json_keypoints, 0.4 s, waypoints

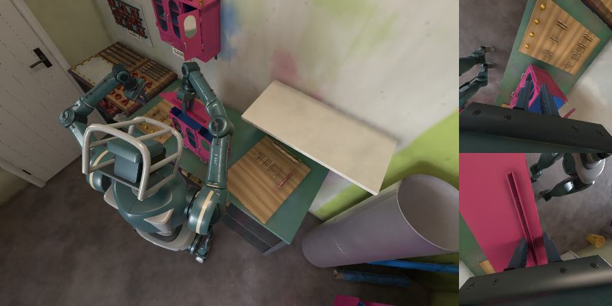R 466 86 430, -26 9 -96, -91 30 28, 31. L 466 341 389, 21 -11 -97, 98 -4 21, 20. Base. Camera -138 -344 1234, 48 16 -86, 36 -93 3
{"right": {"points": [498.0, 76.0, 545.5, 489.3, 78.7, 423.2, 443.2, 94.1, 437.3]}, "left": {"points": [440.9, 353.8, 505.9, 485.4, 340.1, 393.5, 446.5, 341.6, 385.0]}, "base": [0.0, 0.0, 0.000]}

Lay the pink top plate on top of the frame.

{"right": {"points": [497.0, 78.7, 513.5, 486.7, 82.1, 393.5, 468.0, 88.6, 397.0]}, "left": {"points": [441.5, 353.1, 507.0, 486.0, 339.3, 394.7, 447.1, 340.8, 386.1]}, "base": [0.0, -0.4, 0.001]}
